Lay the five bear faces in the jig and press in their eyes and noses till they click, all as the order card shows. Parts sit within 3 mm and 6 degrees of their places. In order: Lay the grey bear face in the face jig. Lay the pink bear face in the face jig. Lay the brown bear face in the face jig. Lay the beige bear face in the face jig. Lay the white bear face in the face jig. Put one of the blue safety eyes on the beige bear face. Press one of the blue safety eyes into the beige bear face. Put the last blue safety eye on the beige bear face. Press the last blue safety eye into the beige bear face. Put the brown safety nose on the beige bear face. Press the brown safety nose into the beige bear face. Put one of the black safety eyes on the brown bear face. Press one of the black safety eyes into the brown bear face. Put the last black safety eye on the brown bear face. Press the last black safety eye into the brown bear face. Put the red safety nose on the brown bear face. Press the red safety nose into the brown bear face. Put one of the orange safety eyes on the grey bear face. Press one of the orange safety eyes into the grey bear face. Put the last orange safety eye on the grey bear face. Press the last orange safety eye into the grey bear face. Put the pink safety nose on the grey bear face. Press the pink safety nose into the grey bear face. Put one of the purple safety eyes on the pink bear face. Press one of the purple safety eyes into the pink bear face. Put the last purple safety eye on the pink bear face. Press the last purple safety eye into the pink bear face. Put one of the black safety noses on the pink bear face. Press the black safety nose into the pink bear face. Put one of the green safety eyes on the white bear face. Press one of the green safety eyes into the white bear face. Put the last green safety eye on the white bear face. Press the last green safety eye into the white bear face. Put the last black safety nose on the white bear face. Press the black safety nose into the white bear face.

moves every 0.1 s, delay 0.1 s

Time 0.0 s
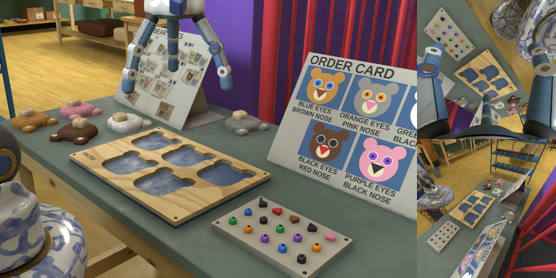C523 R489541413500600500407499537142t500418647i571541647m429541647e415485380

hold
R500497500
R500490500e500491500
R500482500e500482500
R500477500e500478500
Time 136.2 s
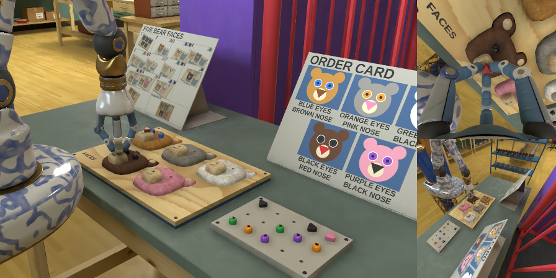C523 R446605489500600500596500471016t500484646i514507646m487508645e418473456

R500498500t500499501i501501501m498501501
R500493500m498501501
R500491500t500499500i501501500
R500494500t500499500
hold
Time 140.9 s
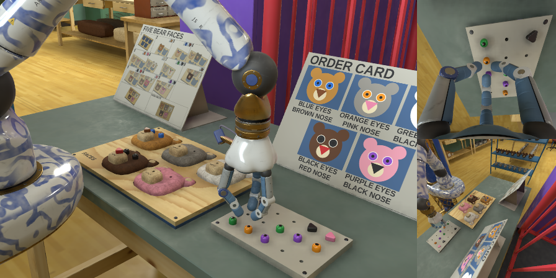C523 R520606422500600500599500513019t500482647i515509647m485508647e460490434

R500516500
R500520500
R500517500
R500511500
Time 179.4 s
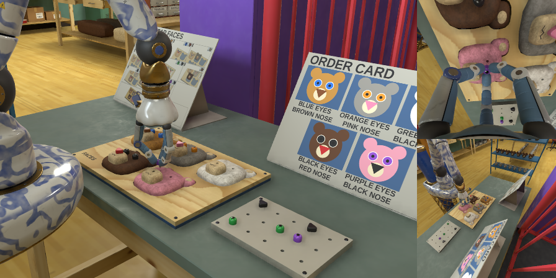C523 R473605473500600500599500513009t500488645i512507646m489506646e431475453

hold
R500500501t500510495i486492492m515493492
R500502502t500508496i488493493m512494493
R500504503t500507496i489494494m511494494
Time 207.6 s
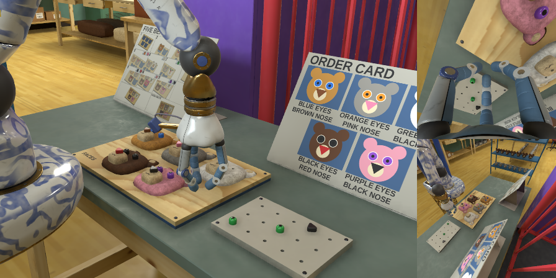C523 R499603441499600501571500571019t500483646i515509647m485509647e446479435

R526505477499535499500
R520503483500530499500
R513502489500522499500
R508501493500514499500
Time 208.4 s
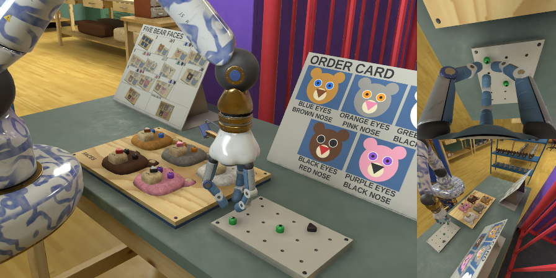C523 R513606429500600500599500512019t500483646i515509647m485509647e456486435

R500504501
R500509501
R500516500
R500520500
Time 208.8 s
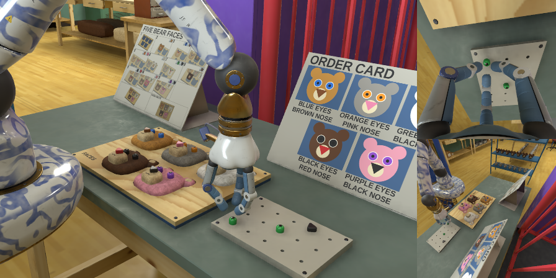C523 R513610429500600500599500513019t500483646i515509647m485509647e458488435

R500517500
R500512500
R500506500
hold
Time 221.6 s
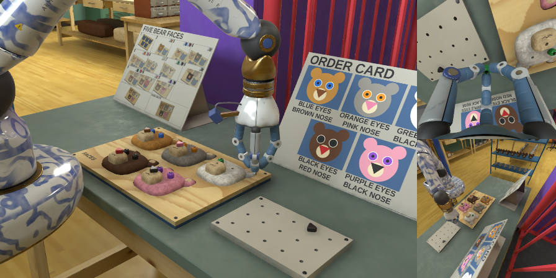C523 R524597455500600499515501599010t500488645i511507645m489506645e459489435

R482504555
R485512547
R490518532
R495518514
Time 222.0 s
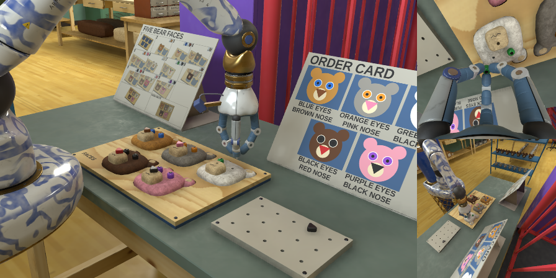C523 R517601477500600500515500599010t500488645i511507645m489506645e457489446

R498513503
R500505500
hold
hold
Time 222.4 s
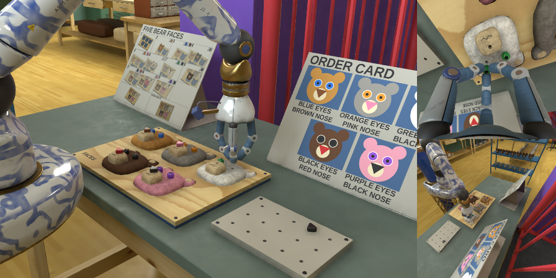C523 R516605479500600500515500599010t500488645i511507645m489506645e459492448

Rt500511494i485491491m515492491
R499502499t500509496i488492493m513494493
R497504499t500507497i490494495m511495495
R497504499t500506497i491494495m509496495
R499504500i491495495
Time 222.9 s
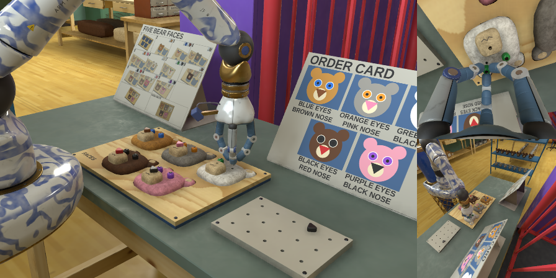C523 R515606479500600500515500599010t500487646i512507646m489507646e459492448

R500505500t500506497i492495495m508496496
R500505500t500505497
R500505500i492496496m507497497
R500505500
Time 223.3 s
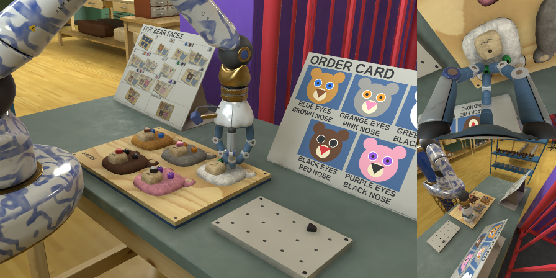C523 R515608479500600500515500599011t500487646i512506646m489507646e460493449

R500503500t500505498
Ri493496496
hold
hold
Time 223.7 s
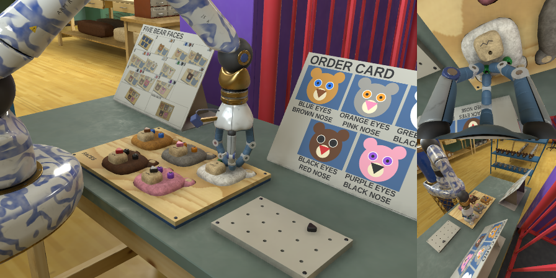C523 R515609479500600500515500599011t500487646i512507646m489507646e461493449

Rt500503499i495497498m505498498
Rt500501500i499499500m501499500
Rt500499500i501500500m499500500
Rt500499500i501501500m499501500
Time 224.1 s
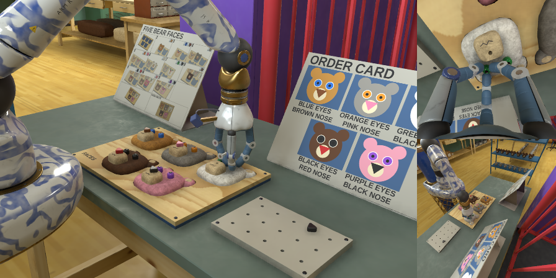C523 R515609479500600500515500599012t500486646i513507646m488507646e461493449

Rt500498499i502501499m498501499
hold
Ri501501500m499501500
Rt500498501i501501501m498501501
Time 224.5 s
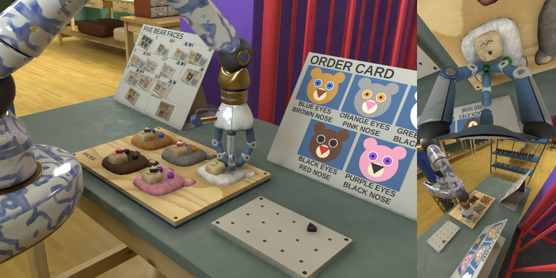C523 R515609479500600500515500599016t500484646i514508645m487508646e461493449

R500499500i501501501m498501501
R500494500t500498501
R500490500i501501500
hold
R500498500
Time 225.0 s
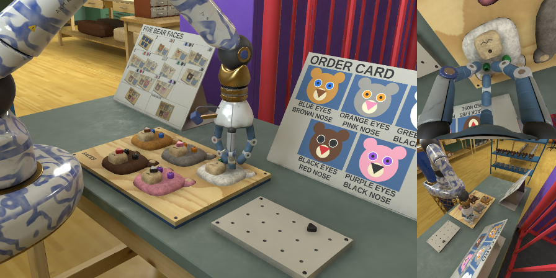C523 R515607479500600500515500599020t500482647i516509646m485509646e460492448

hold
hold
Rt500504500i497498500m503498500
R500501500t500505500i496498500m504498500
Rt500505500i496498500m504498500
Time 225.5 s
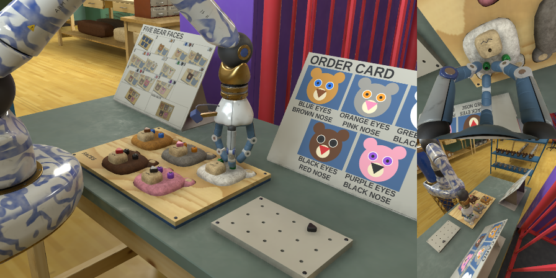C523 R515607479500600500515500599016t500485647i514508646m487508647e460492448

R500501500t500505500i496498500m504497500
R500503500t500505500i496498500m504497500
R500505500t500505500i496498500m505497500
R500507500t500505500i496497500m505498500
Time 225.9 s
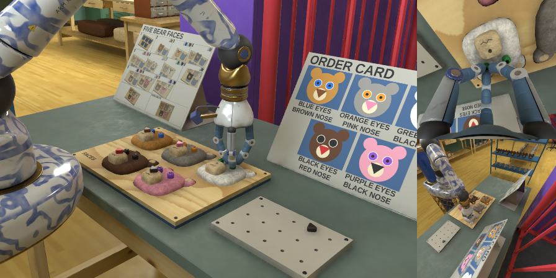C523 R515608479500600500515500599005t500490647i510506647m491505647e460493449

R499509500t500502499i497498498m503498498
R499509500t500505497i493496496m507496495
hold
hold
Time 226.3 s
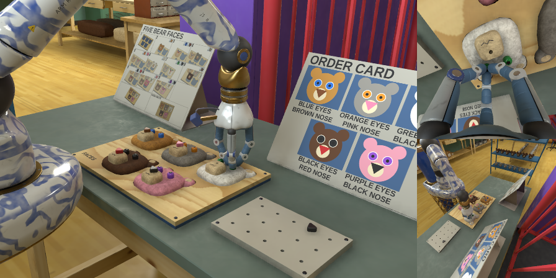C523 R515609478501600500515500599004t500492646i509506646m491505646e460493449

hold
R499499500t500502499i497498498m504498498
R500491500t500499500i500499500m501500500
R502487496i501501500m499501500
R506486489500499500500t500494501i505503501m495503501
R514490476500498500500t500492501i506504501m493504501
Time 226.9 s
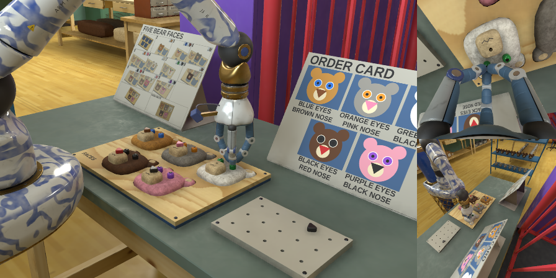C523 R515606478500600500515500599003t500491646i509505646m492505646e459492448

R523495464500498500500
R529499454500497500500t500496500
R532502448500497500500
R533504446499496500500i501500500
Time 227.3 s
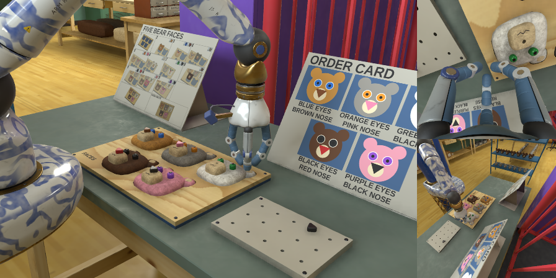C523 R524603464500600500512500599018t500483647i514509647m486509647e462493440

R533504446499496500500
R533504447500496500500
R531504448500497499500
R527503454500497499500
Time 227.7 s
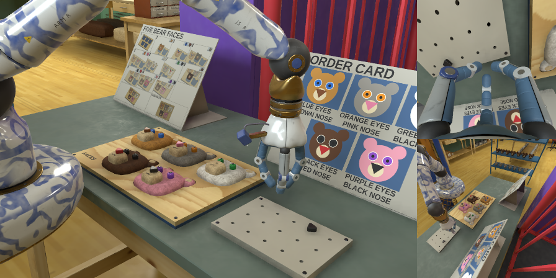C523 R539605442499600500506500600019t500483647i515509647m485509647e470501430

R522502464499497499500
R515502476499498499500
R509501486
R504500493500499500500
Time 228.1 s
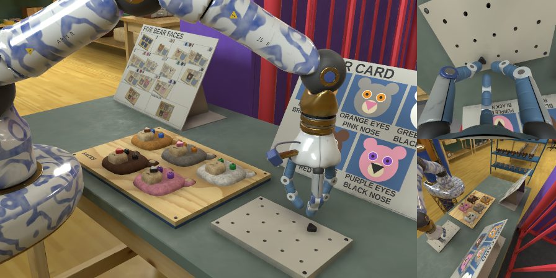C523 R549606426500600500502500600019t500483647i515509647m485509647e475509422

hold
hold
R500500501
hold
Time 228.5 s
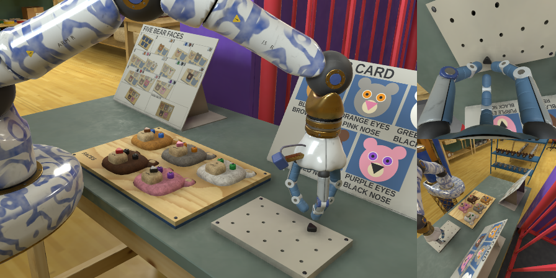C523 R550606424500600500501500600019t500483647i515509647m485509647e476510421

hold
R500504500
R500509501
R500516501
R499520501
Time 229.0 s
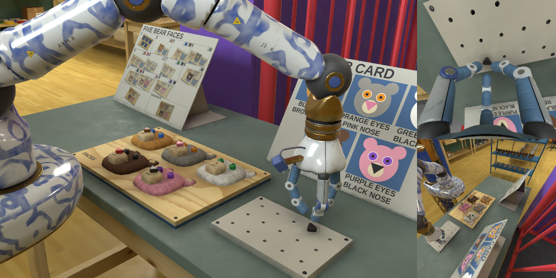C523 R550608424500600500501500600019t500483647i515509647m485509647e477512421

R500518500
R500512500
R500506500
hold
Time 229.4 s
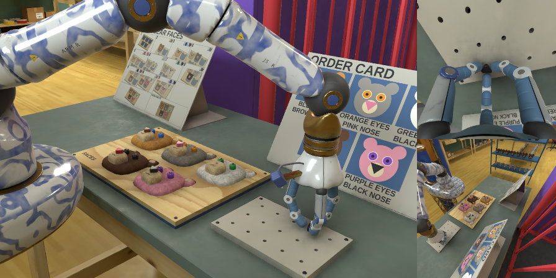C523 R550615424500600500501500600019t500483647i515509647m485509647e478514421

Rm499500500
hold
Rt500503500i498499500m502499500
Rt500505500i496498500m504498500
hold
Rt500505500i496498500m504498500
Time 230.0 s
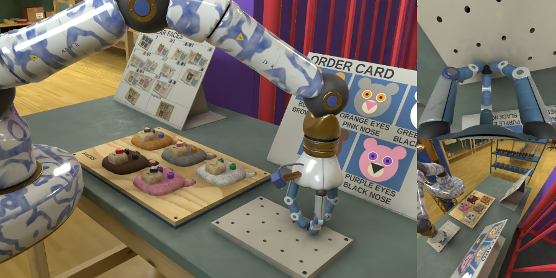C523 R550615424500600500501500600013t500486647i512507646m488507647e478514421

Rt500502499i498498499m503498499
Rt500507496i490494494m510494494
Rt500513492i484490489m516490489
Rt500515492i482490488m518489488
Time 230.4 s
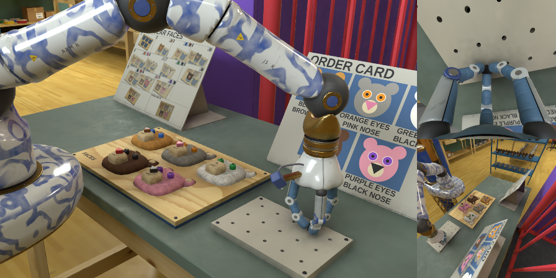C523 R550615424500600500501500600010t500487646i511506646m489507646e478514421

Rt500514493m517490489
R500499500t500513493i483491489
R500497500
R500495500
R499493500
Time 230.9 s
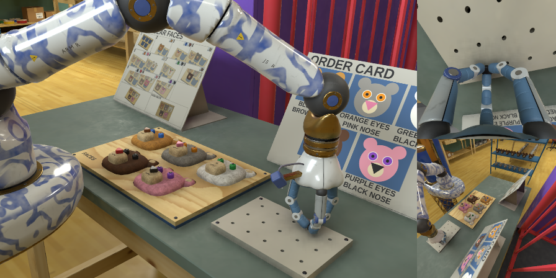C523 R550615424500600500501500600009t500488646i511506645m489506646e478514421

R500491500
R499489501
R494489507500499500500
R487489516
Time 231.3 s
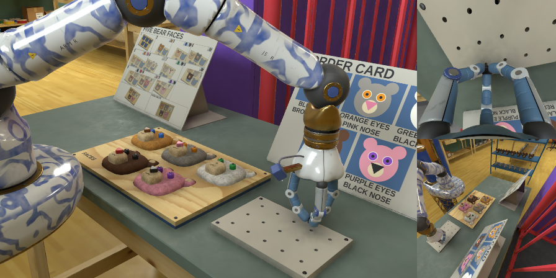C523 R550611425500600500501500600009t500488646i511506645m489506646e477512421

R477490529500497500500
R469490539500495500500
R465490545500494500500
R463490547500493501500
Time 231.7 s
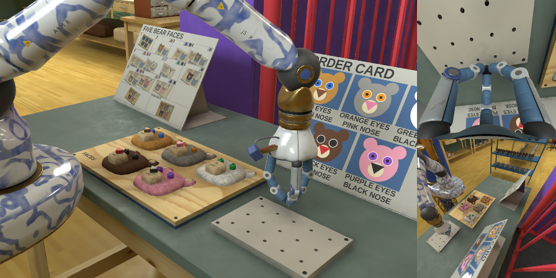C523 R539606438501600500495500600009t500488646i511506645m489506646e471502426

R462491547500492501500
R462491548500492501500
R462490548501493501500
R463491548501493501500
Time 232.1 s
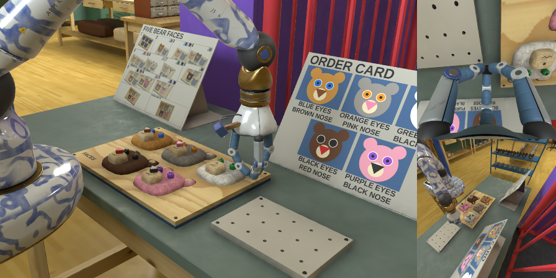C523 R522602458501600500484500599009t500488646i511506645m489506646e462491435

R466493543500493501500
R471495537500493501500
R479499526500495501500
R488503515500497501500
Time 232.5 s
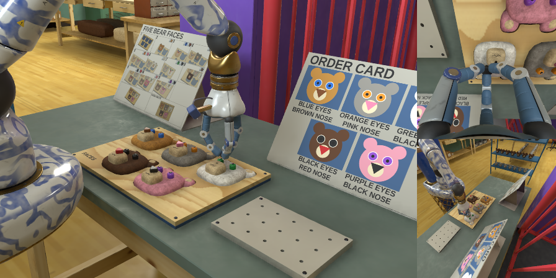C523 R507600475501600500474500597009t500488646i511506645m489506646e453485443

R495503507
hold
hold
hold
R500501499t500511494i486492492m514491491
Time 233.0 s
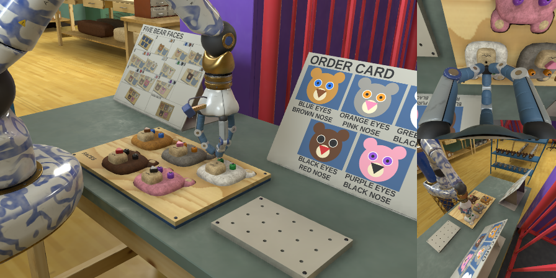C523 R506601477500600500473500596009t500488646i511506645m489506646e453486444

R499503498t500509496i488494494m512492493
R498504497t500508496i490495495m510493494
R499504498t500507496i491495495m509494494
R500504499t500507497m509494495
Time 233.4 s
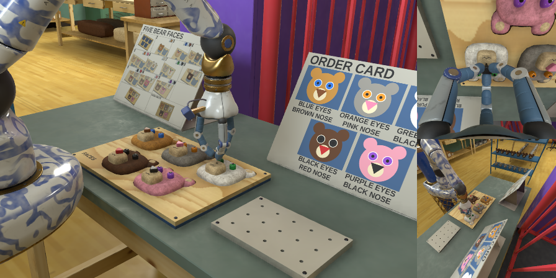C523 R506602476500600500473500596009t500488646i511506646m489506646e454486443

R500505500i492496496m508495495
R500505500t500506497m508495496
R500505500i493496496
R500505500
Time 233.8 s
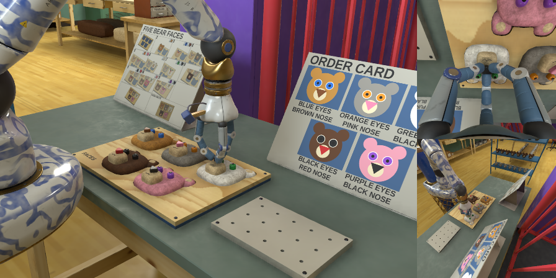C523 R506604476500600500473500596010t500487646i511506646m489506646e455487444

Ri493496497m508495496
hold
Rm507496496
hold
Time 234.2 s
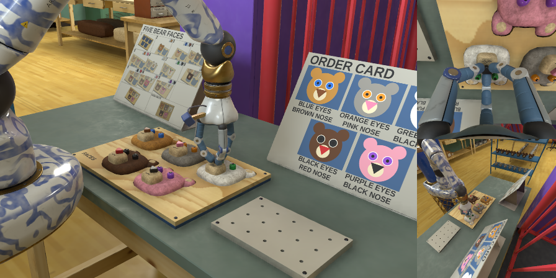C523 R506605476500600500473500596010t500487646i511507646m489506646e455487444

Rt500504498i495497497m505497497
Rt500501499i499499499m501499499
Rt500499500i501500500m499500500
Rt500499500i501501500m499500500
Rt500498500i502501500m499501500
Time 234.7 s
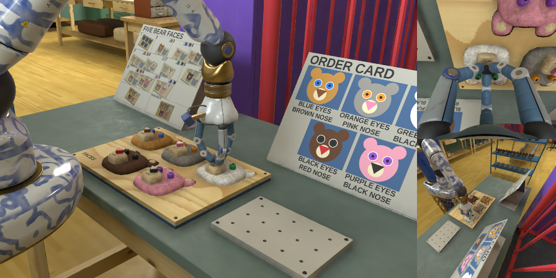C523 R506605476500600500473500596012t500486646i512507646m488507646e455487444

Rt500498500m498501500
hold
Ri501501500
R500499500t500499500i501501500
R500494500
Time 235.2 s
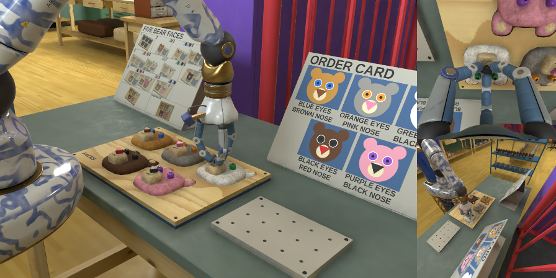C523 R506605476500600500473500596017t500484646i514508646m486508646e455487444

R500490500
R499493500t500499500m499501500
hold
hold
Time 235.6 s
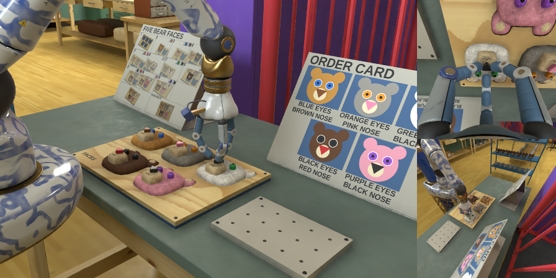C523 R506602476500600500473500596018t500483646i515509646m485508646e454486443

hold
Rt500504500i496498500m504498500
R501501500
Rt500504500i496498500
R500501500t500504500i496497500m504498500
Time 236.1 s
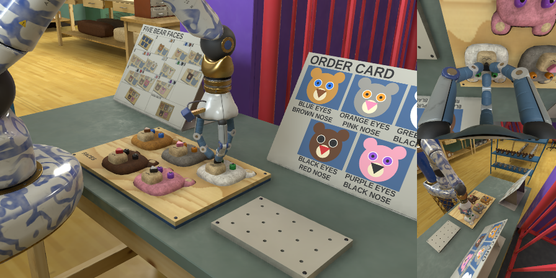C523 R506603476500600500473500596012t500486646i512507646m488507646e454486443

R500503500t500504500i496498500m504498500
R500505500t500504500i496497500m504498500
R500507500t500504500i500499500m502499500
R500509500t500503498i495497497m505497497
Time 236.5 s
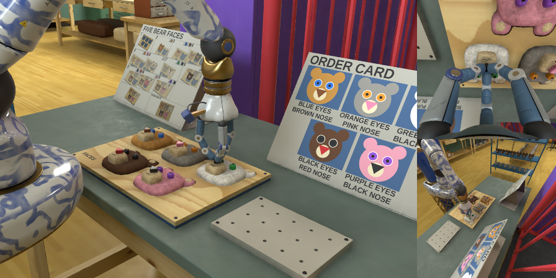C523 R506604476500600500473500596005t500490647i509505647m491506647e455486444

R500510500500500500500t500504497i493496496m506496496
hold
R500508499500500500500
hold
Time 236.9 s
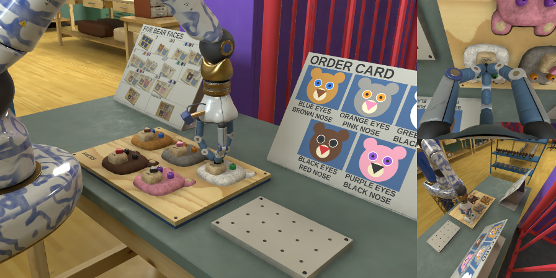C523 R506604477500600500473500596004t500490645i509504646m491505646e455487444

R500506499
R500500499t500498500i499500499m501500499
R500492499t500487501i510506501m491506501
R500483499t500484501i517510501m484510501
